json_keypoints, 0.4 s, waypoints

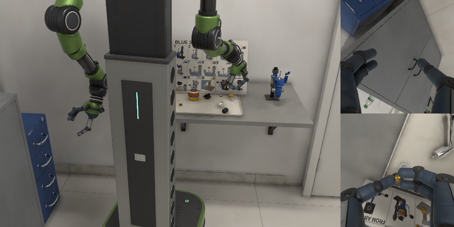R 417 -329 833, 1 0 -100, -62 78 -1, 4, tips 0 -11 128, 12 10 130, -12 10 130. L -82 341 784, -23 66 -71, -54 -70 -47, 72, tips 0 45 145, 12 -44 146, -12 -44 146. Base. Camera -1352 -449 1567, 86 23 -45, 26 -97 0
{"right": {"points": [416.2, -328.8, 952.8, 424.9, -338.6, 832.9, 409.8, -319.7, 832.7], "thumb": [0.0, -11.2, 128.3], "index": [11.5, 9.9, 129.9], "middle": [-11.5, 10.5, 129.8]}, "left": {"points": [-54.8, 261.3, 869.9, -107.0, 308.5, 762.3, -57.1, 372.8, 805.9], "thumb": [0.0, 45.3, 145.3], "index": [11.5, -44.3, 146.1], "middle": [-11.5, -43.9, 146.1]}, "base": [0.0, 0.0, 0.000]}

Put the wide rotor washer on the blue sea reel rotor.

{"right": {"points": [409.5, -390.5, 1022.3, 410.4, -405.8, 902.8, 409.8, -384.4, 902.0], "thumb": [0.0, -10.5, 127.5], "index": [11.5, 8.5, 129.0], "middle": [-11.5, 9.1, 129.1]}, "left": {"points": [-54.8, 261.2, 869.9, -107.1, 308.3, 762.2, -56.9, 372.9, 806.1], "thumb": [0.0, 45.6, 145.3], "index": [11.5, -44.6, 146.2], "middle": [-11.5, -44.2, 146.1]}}
